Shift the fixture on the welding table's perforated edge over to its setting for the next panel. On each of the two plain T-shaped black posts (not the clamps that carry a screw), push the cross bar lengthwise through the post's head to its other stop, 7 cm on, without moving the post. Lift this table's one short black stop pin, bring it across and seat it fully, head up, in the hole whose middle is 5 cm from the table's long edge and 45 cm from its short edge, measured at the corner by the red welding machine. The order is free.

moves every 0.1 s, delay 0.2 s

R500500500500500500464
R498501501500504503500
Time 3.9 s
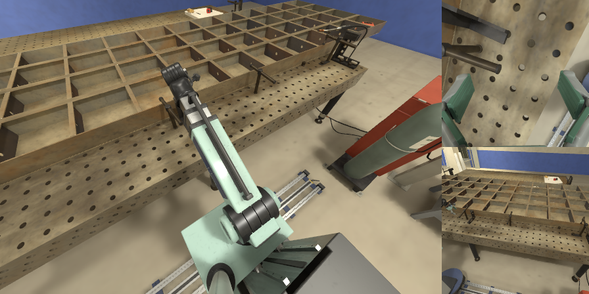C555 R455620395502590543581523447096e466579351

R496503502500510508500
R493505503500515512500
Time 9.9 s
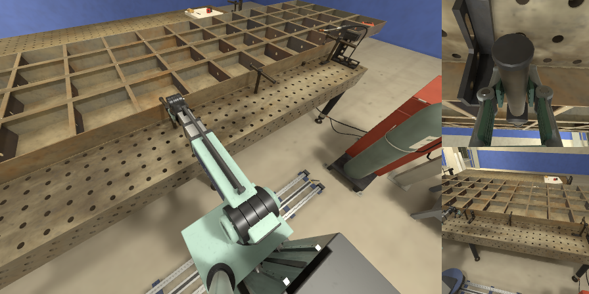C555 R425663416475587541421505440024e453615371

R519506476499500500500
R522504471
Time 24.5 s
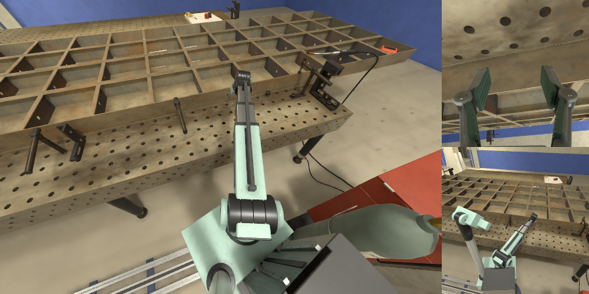C555 R518655461487587547401494484061e522608407

R563515544501501499500
R564514545
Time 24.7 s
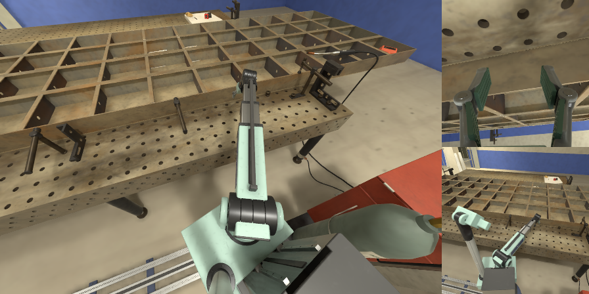C555 R528657468488587548401494485061e530609414

R564514545501500498500
R564514545501500498500
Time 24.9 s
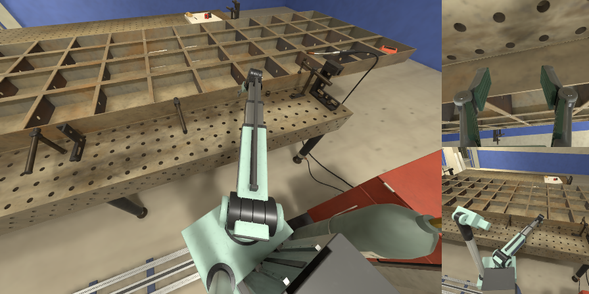C555 R538660474488587548401495485061e538612421

R563515545
R564514544501500499500
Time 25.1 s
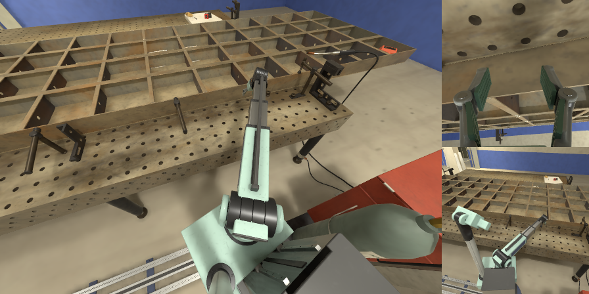C555 R547662481489587548401496485061e547613428

R564514545502500499500
R563514545502499499500
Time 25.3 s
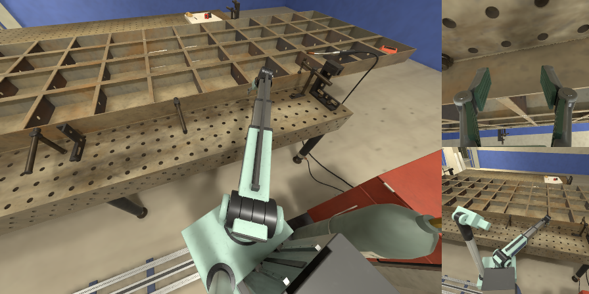C555 R557664488489587549401496485061e555615434

R563515545502499498500
R563515545
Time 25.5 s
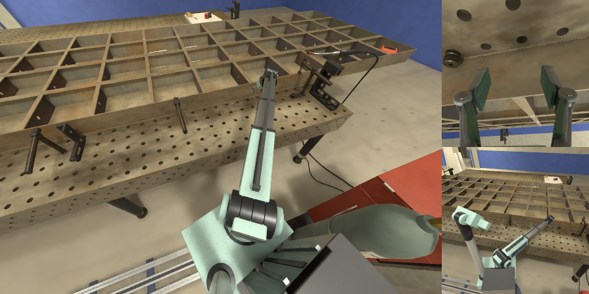C555 R567666495490586549401497485061e564617441

R563515545501498498500
R562517545501498499500
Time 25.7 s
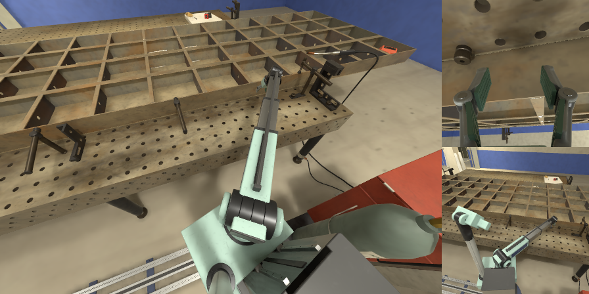C555 R576669502490586550401498484061e572619448

R558522546501498499500
R552527547
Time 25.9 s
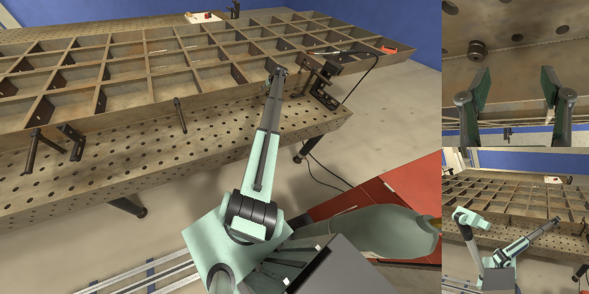C555 R586671509490586550401499483061e581621455

R540533544501499499500
R527536540
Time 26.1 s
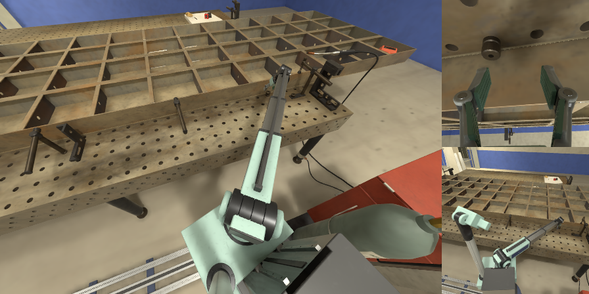C555 R595674516490586551402499482061e590624462

R514536531
R506531523
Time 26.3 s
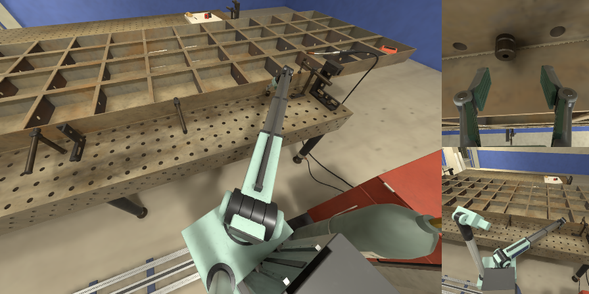C555 R601679523490585551402499481061e596628469

R501521515501499500500
hold
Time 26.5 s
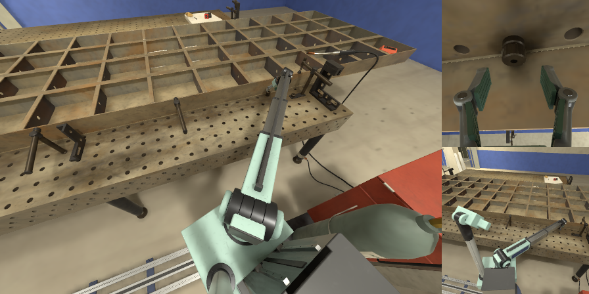C555 R603685528490585551402500481061e600634475

hold
R500501501500500500500
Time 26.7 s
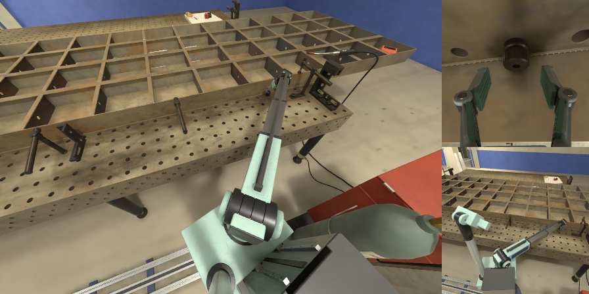C555 R604688530490585551402500481061e600637477

R500500500
hold
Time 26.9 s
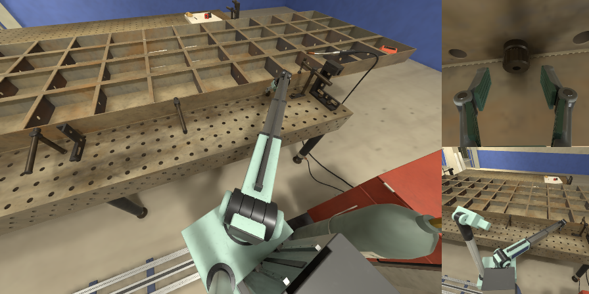C555 R603689530489585551402500480061e600639478

R500502501
R498509506
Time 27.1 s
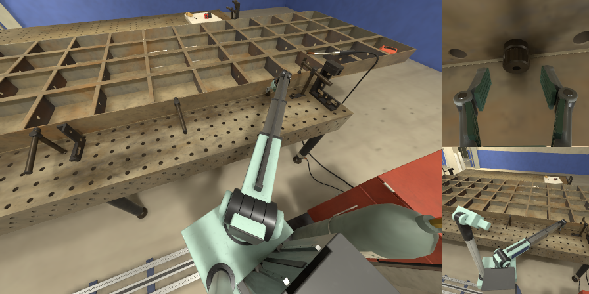C555 R603689531489585551402500480061e600639478

R497518512
R496524517
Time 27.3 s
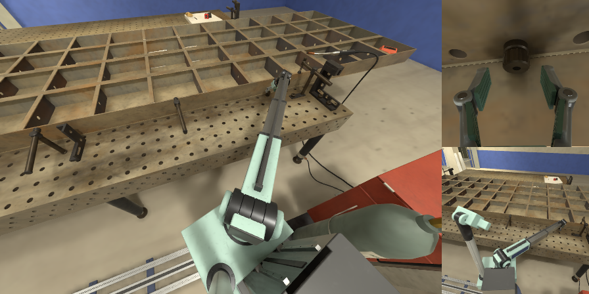C555 R603689531489585551402500480061e600639478

R496527519
R496524517
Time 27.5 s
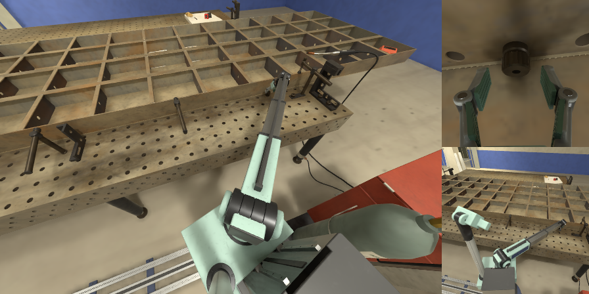C555 R603692532489585551402500480061e600640479

R496520513
R497513508
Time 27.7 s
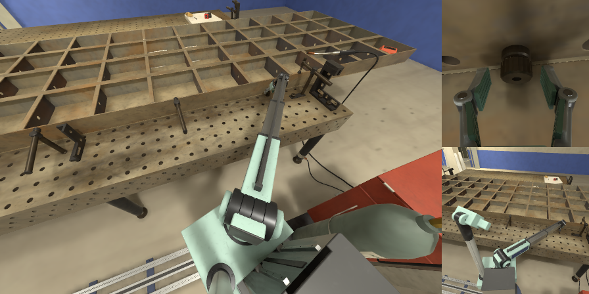C555 R602696535489585551402500480061e599644482

hold
hold
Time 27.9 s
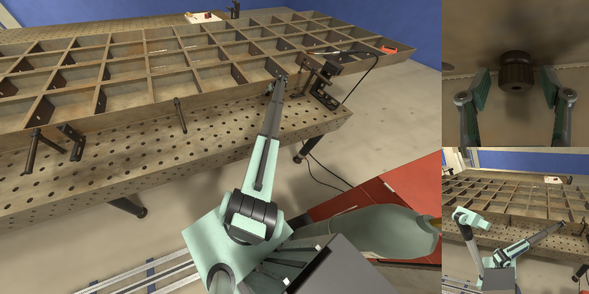C555 R602699537489585551402500480061e599647485

hold
hold
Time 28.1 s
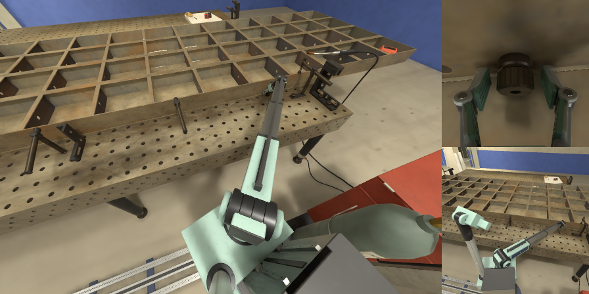C555 R602700538489585551402500480061e599649485

R500500500500500500460
R500500500500500500460
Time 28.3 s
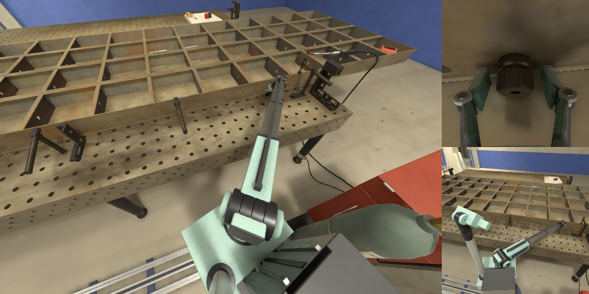C555 R601700538489585551402500480061e599649486

R500500500500500500460
R500500500500500500460
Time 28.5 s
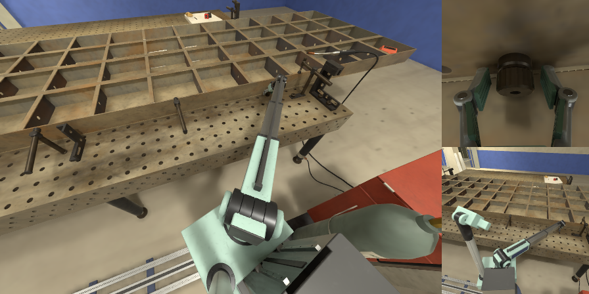C555 R601700538489585551402500480060e599649486

R500500500500500500461
hold
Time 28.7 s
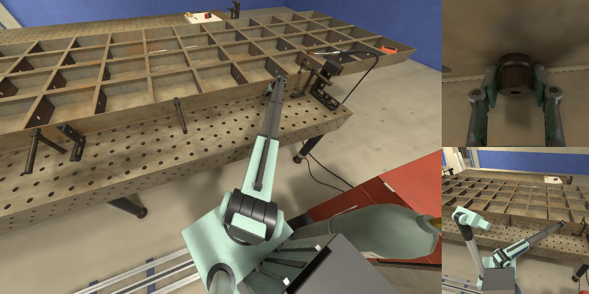C555 R601700538489585551402500480039e599649486

R500497501
R500490501
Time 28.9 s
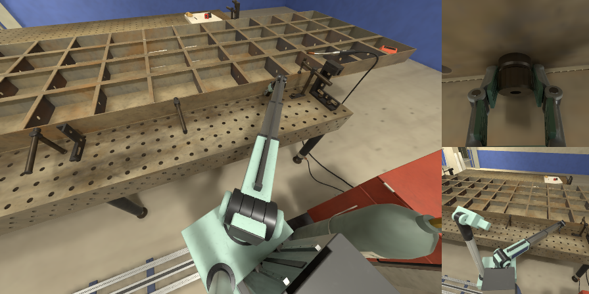C555 R602700538489585551402500480039e599649486

R500480501
R500467500
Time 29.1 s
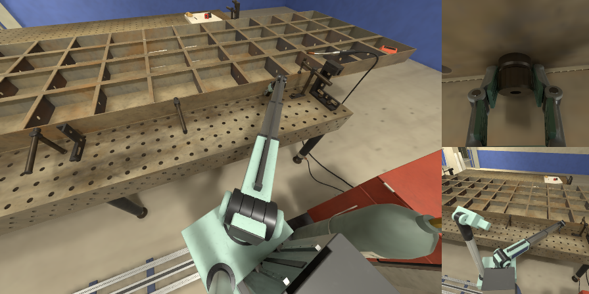C555 R601700538489585551402500480039e599649485

R502457496
R505451491
